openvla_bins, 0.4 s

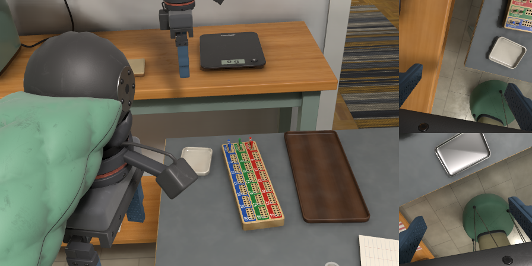R -89 131 483, 5 82 57, -18 57 -80, 110. L -35 -162 978, 5 83 55, 5 55 -83, 110. Camera 626, -5 -82 -57

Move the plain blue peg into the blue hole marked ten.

128 128 128 128 128 128 255 139 144 116 125 104 113 255
